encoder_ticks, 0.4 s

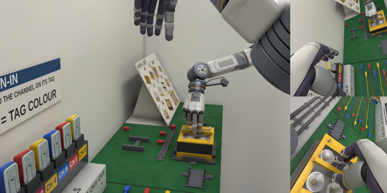R joints 21 63 -47 111 91 -58 -63, 380 -227 88, 0 1 -100, 1 100 1, 7, tips 15 34 124, 24 56 126, 7 57 125, -10 42 56, -22 42 51. L joints 76 68 -41 111 112 -91 -17, 440 270 479, 0 0 -100, -42 91 0, 96, tips 15 12 123, 21 -106 124, 4 -106 125, -13 -107 122, -28 -104 102. Torso joints 762. Base. Camera 307 1038 538, 20 -95 -25, -98 -22 2
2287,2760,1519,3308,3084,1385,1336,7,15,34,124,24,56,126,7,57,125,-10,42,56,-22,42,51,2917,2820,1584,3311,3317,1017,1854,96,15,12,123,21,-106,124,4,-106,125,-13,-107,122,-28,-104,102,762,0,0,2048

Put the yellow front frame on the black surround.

2286,2760,1518,3308,3083,1386,1335,22,15,27,124,24,65,126,7,65,126,-10,40,59,-21,40,53,2917,2820,1584,3311,3317,1016,1854,96,15,12,123,21,-106,124,4,-106,125,-13,-107,122,-28,-104,102,762,0,0,2048
